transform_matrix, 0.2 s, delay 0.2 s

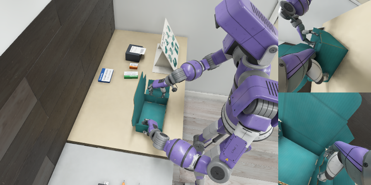R 407 -147 87, 3 0 -100, 99 -16 3, 56, tips 15 12 125, 21 82 125, 4 83 125, -12 84 122. L 447 87 33, 59 -18 -79, 8 98 -17, 16, tips 15 -35 122, 21 -67 124, 4 -66 124, -13 -65 121. Base. Camera 389 756 1147, 9 -65 -76, -99 -16 1
right matrix: 0.158 0.987 0.028 0.407 0.987 -0.158 0.002 -0.147 0.007 0.028 -1.000 0.087; gripper: 0.056; thumb: 0.015 0.012 0.125; index: 0.021 0.082 0.125; middle: 0.004 0.083 0.125; ring: -0.012 0.084 0.122
left matrix: -0.805 0.076 0.588 0.447 -0.039 0.983 -0.180 0.087 -0.592 -0.167 -0.788 0.033; gripper: 0.016; thumb: 0.015 -0.035 0.122; index: 0.021 -0.067 0.124; middle: 0.004 -0.066 0.124; ring: -0.013 -0.065 0.121
base: 0.000 0.000 0.000

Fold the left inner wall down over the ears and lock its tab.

right matrix: 0.158 0.987 0.035 0.406 0.987 -0.158 -0.005 -0.147 0.001 0.035 -0.999 0.078; gripper: 0.058; thumb: 0.015 0.010 0.125
left matrix: -0.751 0.068 0.657 0.448 -0.092 0.974 -0.206 0.087 -0.654 -0.215 -0.725 0.018; gripper: 0.000; thumb: 0.017 -0.051 0.117; index: 0.020 -0.055 0.122; middle: 0.004 -0.059 0.123; ring: -0.013 -0.063 0.120
base: 0.000 0.000 -0.001
